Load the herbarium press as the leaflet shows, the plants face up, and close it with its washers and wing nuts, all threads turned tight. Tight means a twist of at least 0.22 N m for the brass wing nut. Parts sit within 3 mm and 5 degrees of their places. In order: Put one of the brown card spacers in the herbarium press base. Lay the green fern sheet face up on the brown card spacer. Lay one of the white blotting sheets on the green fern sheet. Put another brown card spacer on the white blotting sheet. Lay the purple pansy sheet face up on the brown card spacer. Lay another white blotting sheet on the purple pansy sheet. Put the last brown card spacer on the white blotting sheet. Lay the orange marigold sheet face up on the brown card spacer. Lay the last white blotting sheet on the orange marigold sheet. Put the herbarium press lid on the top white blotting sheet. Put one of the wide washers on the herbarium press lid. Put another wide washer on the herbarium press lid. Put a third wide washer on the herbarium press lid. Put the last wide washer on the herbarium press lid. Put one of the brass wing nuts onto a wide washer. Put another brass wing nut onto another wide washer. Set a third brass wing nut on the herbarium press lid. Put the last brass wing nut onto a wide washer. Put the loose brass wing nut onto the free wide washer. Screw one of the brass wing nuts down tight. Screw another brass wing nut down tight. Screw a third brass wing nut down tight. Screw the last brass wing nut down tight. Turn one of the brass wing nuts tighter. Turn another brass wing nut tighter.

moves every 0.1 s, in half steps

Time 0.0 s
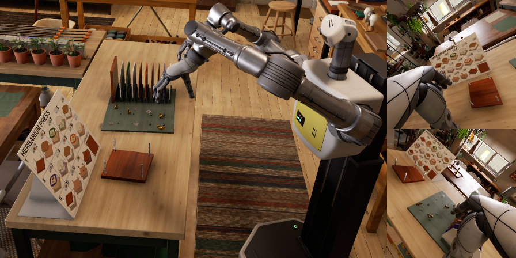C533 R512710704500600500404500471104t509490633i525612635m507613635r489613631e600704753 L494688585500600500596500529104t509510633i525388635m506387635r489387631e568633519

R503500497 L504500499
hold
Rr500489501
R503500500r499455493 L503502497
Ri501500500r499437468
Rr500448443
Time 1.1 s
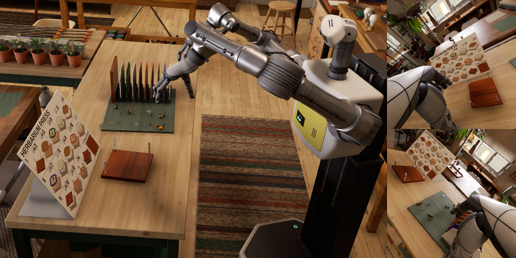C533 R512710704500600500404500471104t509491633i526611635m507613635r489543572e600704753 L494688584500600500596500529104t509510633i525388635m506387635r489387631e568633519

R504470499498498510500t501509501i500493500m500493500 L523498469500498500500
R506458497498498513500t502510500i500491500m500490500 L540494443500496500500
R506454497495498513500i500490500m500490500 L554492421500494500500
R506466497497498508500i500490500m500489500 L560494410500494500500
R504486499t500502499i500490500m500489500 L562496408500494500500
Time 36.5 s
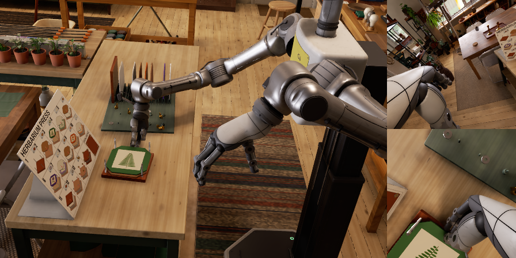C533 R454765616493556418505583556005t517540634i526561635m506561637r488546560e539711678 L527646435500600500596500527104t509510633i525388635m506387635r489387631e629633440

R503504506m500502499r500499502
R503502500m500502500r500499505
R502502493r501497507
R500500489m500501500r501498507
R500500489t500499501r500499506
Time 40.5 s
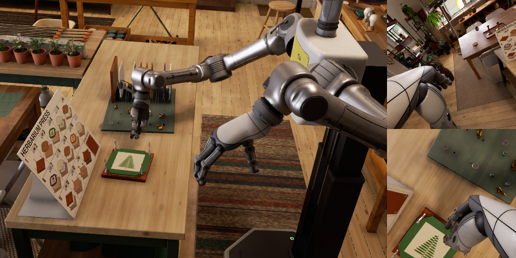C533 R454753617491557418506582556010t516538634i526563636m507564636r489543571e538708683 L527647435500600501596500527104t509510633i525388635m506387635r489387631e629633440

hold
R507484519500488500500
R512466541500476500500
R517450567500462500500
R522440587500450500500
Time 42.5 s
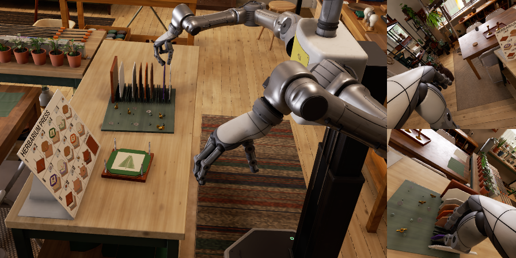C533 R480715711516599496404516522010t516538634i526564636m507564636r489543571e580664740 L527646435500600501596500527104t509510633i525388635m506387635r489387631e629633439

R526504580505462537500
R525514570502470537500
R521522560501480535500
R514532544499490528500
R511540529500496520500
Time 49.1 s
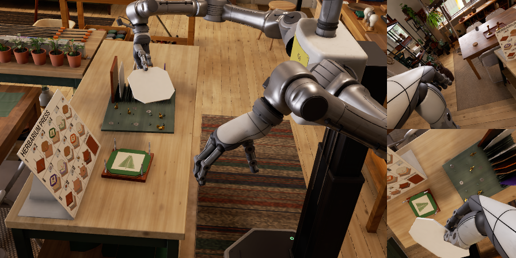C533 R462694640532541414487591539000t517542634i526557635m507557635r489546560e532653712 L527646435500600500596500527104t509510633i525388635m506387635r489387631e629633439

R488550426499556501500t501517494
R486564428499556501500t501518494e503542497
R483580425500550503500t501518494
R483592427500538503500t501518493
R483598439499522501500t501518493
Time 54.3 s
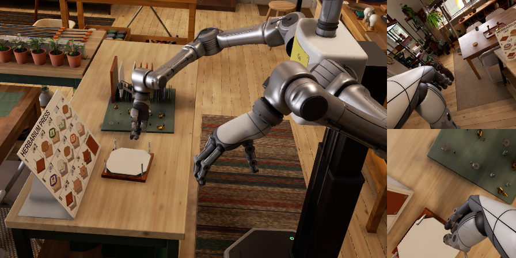C533 R454753617491557418505582557009t517538634i525563636m506564636r489544571e527682695 L527646435500600500596500527104t509510633i525388635m506387635r489387631e629633439

R503486503e496490501
hold
hold
hold
R512476510500492500500t500499500i500501500
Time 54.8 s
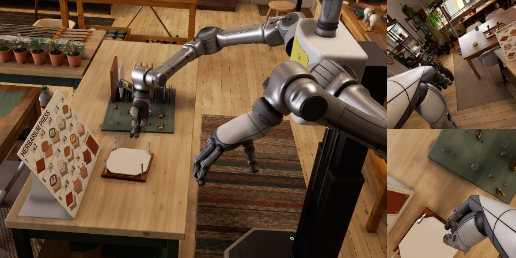C533 R454752617492557418505582557009t517538634i525563636m506564636r489544571e527681695 L527647435500600500596500527104t509510633i525388635m506387635r489387631e629633439

R522448520500484500500
R533420535500474500500
R543400545499464499500
R547394555499458499500
R545396565499454499500
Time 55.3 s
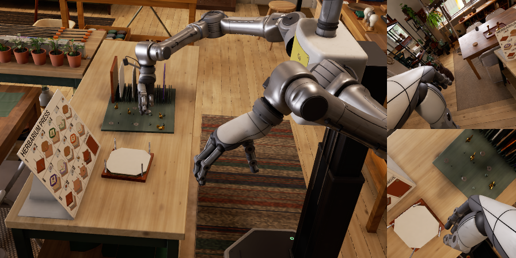C533 R465727629516557419488582556010t516538634i525564636m506564636r489544571e531668707 L527646435500600501596500527104t509510633i525388635m506387635r489387631e629633439

R542402573499452499500
R538406580500452500500e522432537
R535414589500450500500
R532420597500450497500
R527432607500448497500
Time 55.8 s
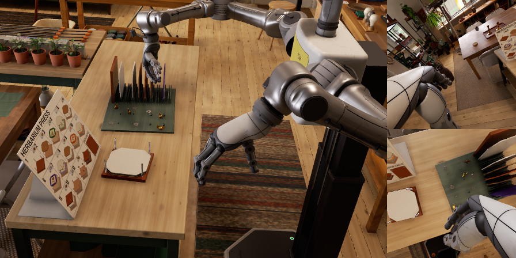C533 R475703653549557434465582546010t516538634i525564636m506564636r489544571e538652718 L527647435500600501596500527104t509510633i525388635m506387635r489387631e629633439

R521442612499446499500
R517454616500444500500
R513462618503444503500
R509474611507448510500
R505486601511452520500
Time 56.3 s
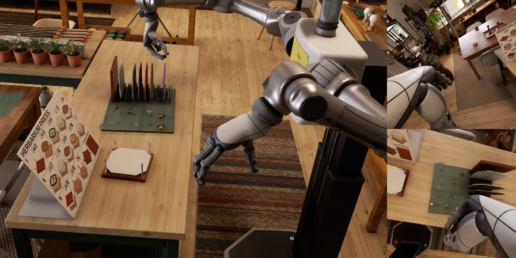C533 R479693684571562467443578526010t516538634i525564636m506564636r489544571e542645722 L527647435500600500596500527104t509510633i525388635m506387635r489387631e629633439

R502496589512458530500
R501502579512462538500e551484537
R498508574510466543500e563484540
R495514571509468544500e565490540 Le494494500
R493524571506472547500e570498539
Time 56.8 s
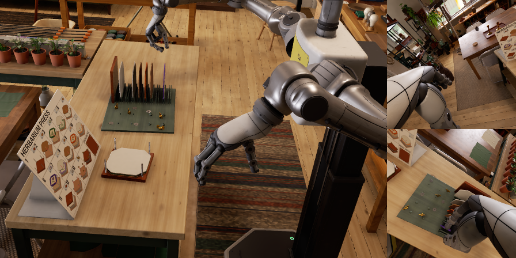C533 R476695706548587495413549507010t516538634i525564636m506564636r489544571e557642732 L527646435500600501596500527104t509510633i525388635m506387635r489387631e629634439

R488532572503476550500e577496537
R484546573502484551500e578500533
R477550572501492554500e569502526
R474556563500498552500
R475560552499500548500
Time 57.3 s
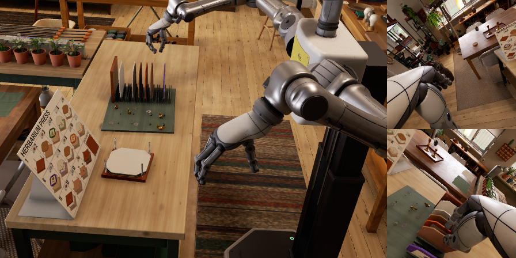C533 R468708724504600501400504497010t516538634i525564636m506564636r489544571e576642740 L527646435500600500596500527104t509510633i525388635m506387635r489387631e629633439

R476558539498500541500
R482554528498500532500
R487552518498502524500
R491550511498502516500
R496544507498500510500
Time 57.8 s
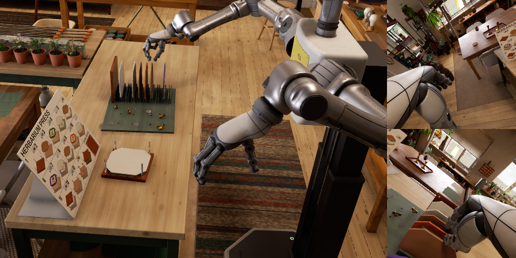C533 R463721730482598500402482497010t516538634i525564636m506563636r489544571e581653742 L527646435500600500596500527104t509510633i525388635m506387635r489387631e629633439

R500532503
R503518500
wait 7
R501500499
hold
hold
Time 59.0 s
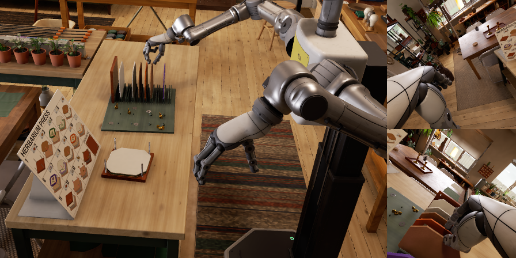C533 R462725730480598499402480497010t516538634i525564636m506563636r489544571e581656742 L527646435500600500596500527104t509510633i525388635m506387635r489387631e629633439

hold
R501508499
R500518500
R500528500
R499534499501502501500
R500530500
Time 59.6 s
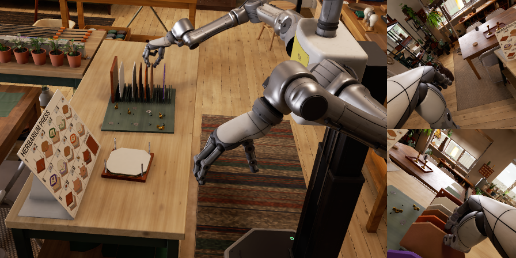C533 R462729730480598499402480497010t516538634i525564636m506563636r489544571e581661741 L527646435500600500596500527104t509510633i525388635m506387635r489387631e629633439

R501520501500500500500
R503510500
hold
hold
hold
Rt501503500i500495499m501496499
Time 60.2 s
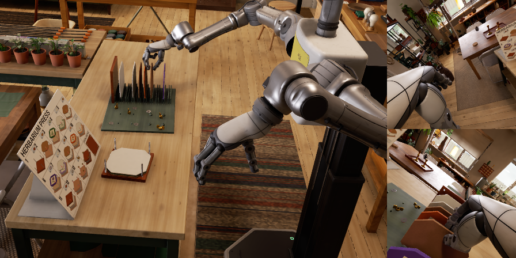C533 R462733730480598499402480498010t516538634i525564636m506563636r489544571e580663740 L527646435500600500596500527104t509510633i525388635m506387635r489387631e629633439

Rt501505500i500493499m501494499
Ri500494500m500495500
Rt501504500i500495500m500495500
R503502500t500504498i500499499m499499499
R501504501t501511496i499496497m499497497r500500498
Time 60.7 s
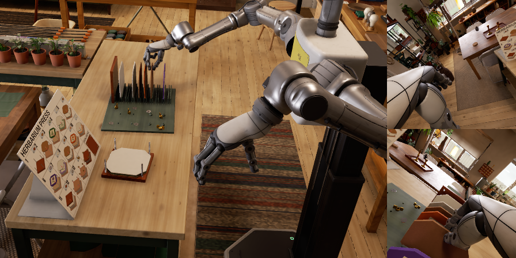C533 R462733730480598499402480498001t517540635i526558636m507558636r489544571e580663740 L527646435500600500596500527104t509510633i525388635m506387635r489387631e629633439

Rt502517494i498494497m499494497r500500497
Rt501517494i498492497m500493497r500500497
R503500500t501515494r500500497
R503494500t501515495m499492496r500500497
R503474500t501515495r500500497
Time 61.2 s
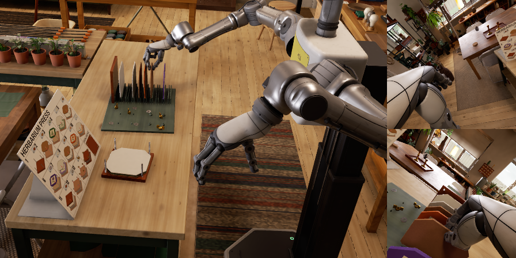C533 R462733730480598499402480498000t517543634i526558635m507558635r489544567e580663741 L527646435500600500596500527104t509510633i525388635m506387635r489387631e629633439

R501450499t501515495r500501497
R501426499t501515494m500493496r500501497
R501404499t501515494r500501497
R503386500t501515494r500501497
R504378499t501515494m500494497
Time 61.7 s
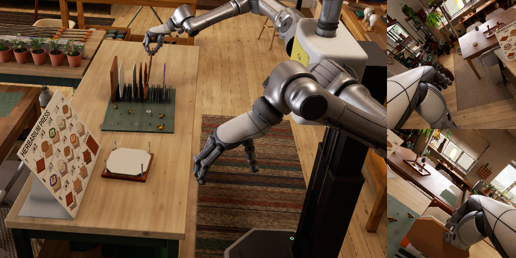C533 R461710730480598500402480498000t517542634i526558635m507557634r489545562e582647742 L527646435500600500596500527104t509510633i525388635m506387635r489387631e629633439

R503380492500504497500t501516494r500501498
R502388482499512490500t501516494r500501499
R501410460498522480500t501515494
R500436439496534470500t500515494
R496464421495542466500t500515495e416508475
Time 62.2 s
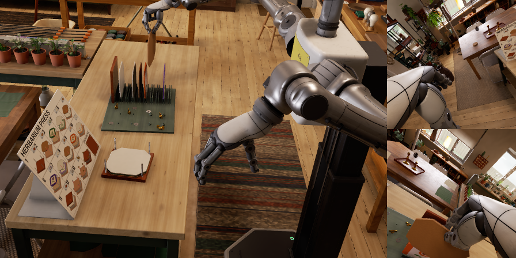C533 R462683722493600500401493514000t517542634i526558635m507558634r489546560e577638740 L527646435500600500596500527104t509510633i525388635m506387635r489387631e629633439

R495482408492546466500t500516495
R493494397490546466500t500516495
R493506388487544466500t500516494
R493520382482544467500t500516494i498492497
R492532378480546470500t500516494
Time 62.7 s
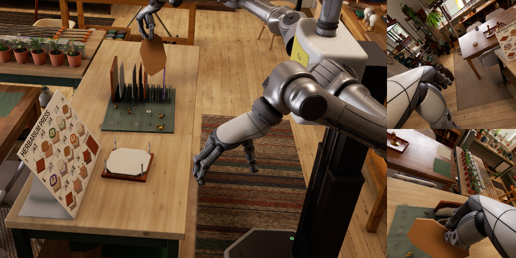C533 R462682696520597488416523549000t517542634i526558635m507558634r489546560e551643728 L527646435500600500596500527104t509510633i525388635m506387635r489387631e629633439

R490540377478546471500t500515494e408526433
R490546377477544473500t500515494e421528432
R490552380475542477500t500515494e432534435
R492560384474540481500t500516494e448542442
R493566388472542482500t500516494m499494498e457548447
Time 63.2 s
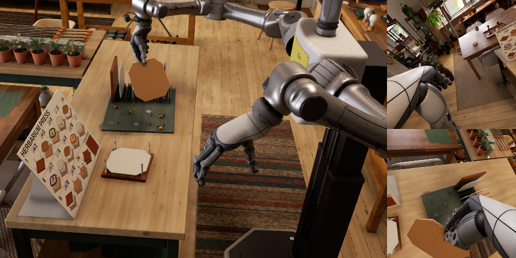C533 R459695658531583453455556569000t517542634i526558635m507558634r489546560e531652711 L527647435500600500596500527104t509510633i525388635m506387635r489387631e629633440

R493568391469542485500t500516494
R493574394466542488500t500516494
R491578398466544491500t500516494
R492584405466546494500t500516494
R494586415465544498500t500516494
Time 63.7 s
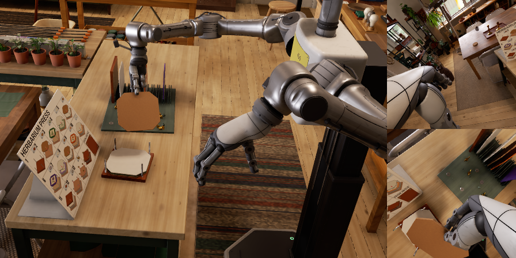C533 R456714627513560421491580560000t517542634i526558635m507558635r489546560e527671701 L527647435500600500596500527104t509510633i525388635m506387635r489387631e629633440

R495584428466540499500t500516494
R496580443473534501500t500516494
R495576463483524502500t500516494
R496574482491512503500t500516494
R500564494499506501500t500515494
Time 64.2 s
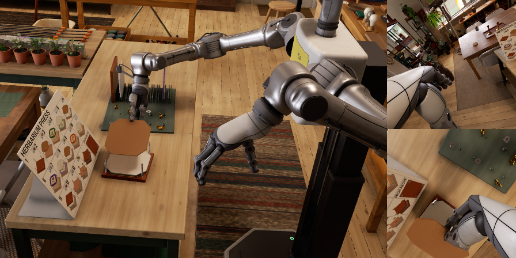C533 R453735612492543410505590542000t517542634i526558635m507558635r489546560e531689695 L527646435500600500596500527104t509510633i525388635m506387635r489387631e629633440

R501548501t500515494e500512492
R501528504t499516494
R501512504501500501500t499516494
R503504503501500501500t499516494
Rt499516494
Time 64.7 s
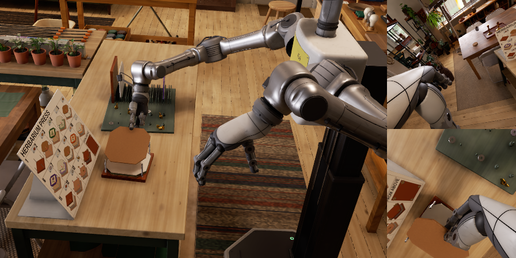C533 R453742612491544410505590543000t517542634i526557635m507557635r489546560e532691694 L527646435500600500596500527104t509510633i525388635m506387635r489387631e629633439

Rt499516494
Rt499516494
Rt499516494
R501500504t499516494
Rt499516494
Rt499516494
Rt499516494
Rt499516494
R501502501t499516494
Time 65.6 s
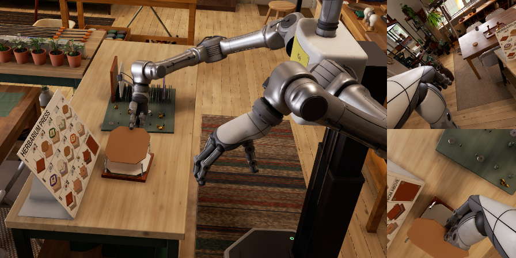C533 R453742612490544411505590543000t517542634i526557635m507557635r489546560e532691694 L527647435500600500596500527104t509510633i525388635m506387635r489387631e629633439

R503514503501500501500t499515494
R504526504503498500500t499515494
R504540504506498500500t499515494
R503550503508498500500t499516494
R503554503510498499500t498516494
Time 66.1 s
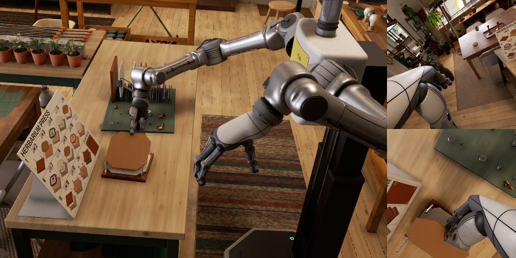C533 R453750612492547412504588547000t517542634i526557635m507557635r489546560e532694692 L527647435500600500596500527104t509510633i525388635m506387635r489387631e629633439

R503550503513500499500t498516494
R503546503513500499500t498516494
R503540503511500500500t498515495
R503526503508500500500t498515494m500494496
R503514506t498515495
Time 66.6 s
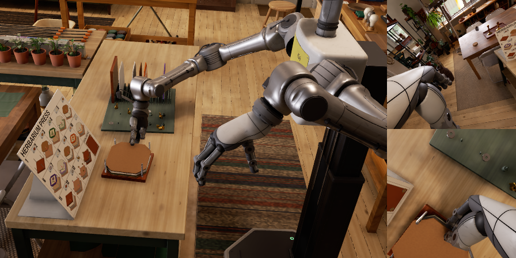C533 R453762613493556417505583556000t517542634i526558635m507559636r489546560e531697687 L527647435500600500596500527104t509510633i525388635m506387635r489387631e629633439

R503506506t498515495m499493496
Rt498514495i497490496
Rt498514495m499492496
Rt498514495i498490496
Rt498510496i499493497m500494497
R501500504t499504499i500497499m500498499
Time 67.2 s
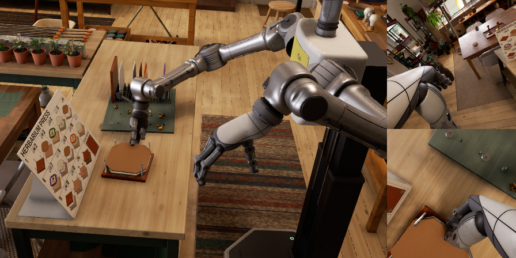C533 R453762613493556418505583556000t517542634i526559635m507559635r489546560e531697687 L527647435500600501596500527104t509510633i525388635m506387635r489387631e629633439

R501500507t500499500i499500500m499500500
R503502511500502500500i499501500m499501500
R504504516t500499500
R504506518500502500500i500501500m500501500
R504506516500502500500t500499500i500502500m500502500
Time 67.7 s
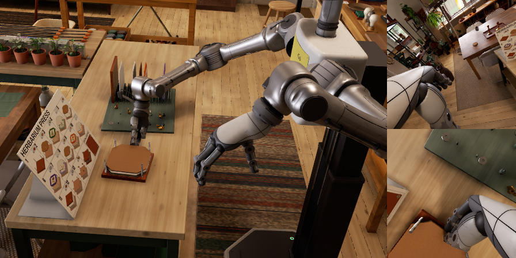C533 R454763616492556418506583556004t517540634i525560636m506560636r489546560e532697689 L527647435500600501596500527104t509510633i525388635m506387635r489387631e629633439

R503504509t500499500i500503500m500503500r500499501
Rr500498505
R502502496t500499500i501501500r501497507
R502502493r501498507
R500502489t500499500r500499506
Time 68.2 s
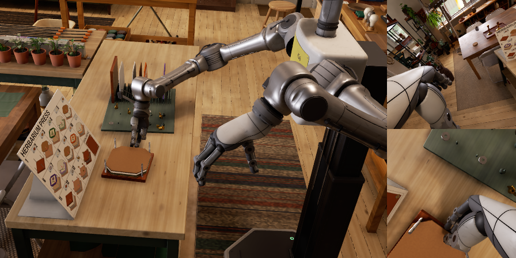C533 R454763616491556418506583556008t517539634i526563636m506563636r490543568e533698689 L527647435500600501596500527104t509510633i525388635m506387635r489387631e629633439

R500500489
R500500492
R501498499
R504492507
R504482513
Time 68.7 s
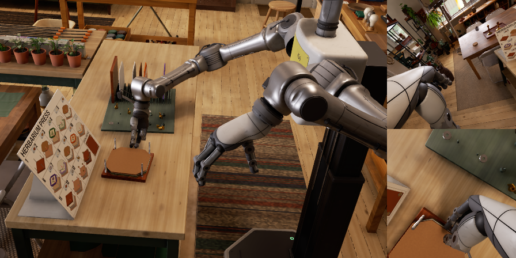C533 R453763615491556418506583556009t516538634i526563636m506563636r489543571e532697688 L527647435500600501596500527104t509510633i525388635m506387635r489387631e629633439

R504464516r500500501
R504450513500500500500e492470521
R503454509
R503466506
R501482504500500500500
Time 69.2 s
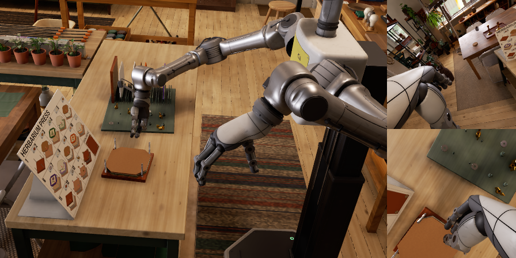C533 R454751617491557418506582556009t517538634i526563636m506563636r489543572e532692693 L527647435500600501596500527104t509510633i525388635m506387635r489387631e629633439

hold
hold
hold
R521484513t500499500i500501500
R540464528
R561446547
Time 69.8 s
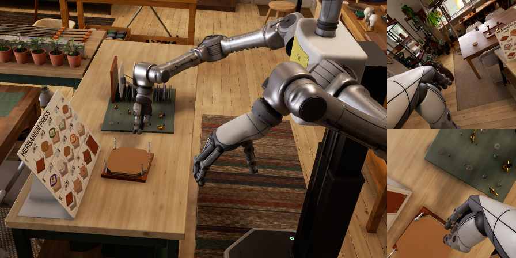C533 R456748619491557418506582557010t516538634i526563636m506563636r489543572e534690698 L527647435500600501596500527104t509510633i525388635m506387635r489387631e629633439

R576434563
R576428577499498499500
R571430584499494499500
R561438588499482499500e552434575
R552442589499470499500
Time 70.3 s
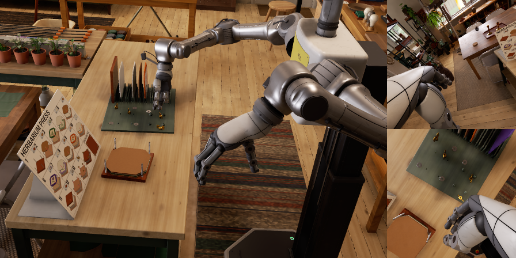C533 R475730638492557418504582557010t516537634i526564636m506563636r489543572e549678721 L527646435500600501596500527104t509510633i525388635m506387635r489387631e629633439

R538452580499458499500
R528462570499448499500
R520470561499444499500
R516474557500444500500
R514474556500444500500
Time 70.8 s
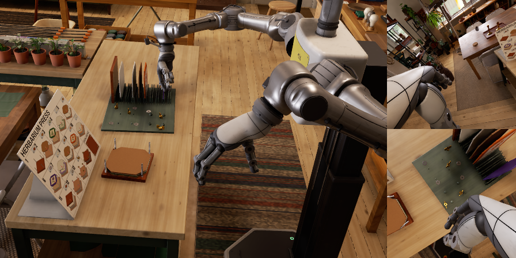C533 R485718659532557424478582552010t516537634i526564636m506563636r489543572e554667728 L527647435500600500596500527104t509510633i525388635m506387635r489387631e629633439

R514476556501444499500
R513478554501444501500
R511482553503446503500
R509482553504446504500
R510482551505446509500
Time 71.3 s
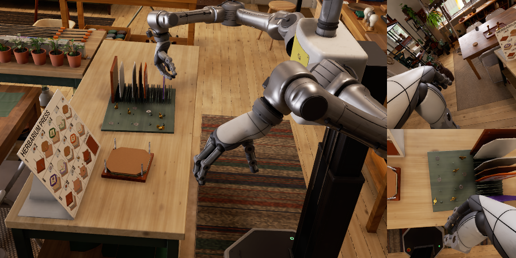C533 R489712675564559451453581535010t516537634i526564636m506563636r489543572e551662727 L527646435500600500596500527104t509510633i525388635m506387635r489387631e629633439

R509484550507448513500
R509486550508448517500
R509486550508450523500
R510488551506454527500
R508488558506458533500
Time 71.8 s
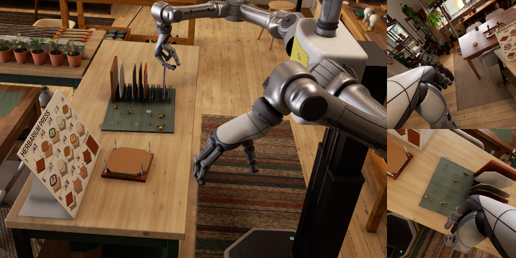C533 R491708690567573488428568512010t516537634i526564636m506563636r489543572e557657731 L527647435500600501596500527104t509510633i525388635m506387635r489387631e629633439

R507490568505466537500
R502494581503478544500
R499502589500488550500
R494510589499496554500
R487516587499500557500
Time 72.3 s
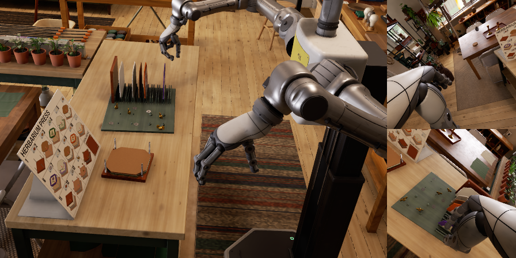C533 R488708712531595501405532497010t516537634i526564636m506563636r489543572e581647742 L527646435500600501596500527104t509510633i525388635m506387635r489387631e629633439

R478526579499502554500
R473534567499502551500e555482508
R472538552499500545500e535508505
R475542538498500538500
R481546526496502528500
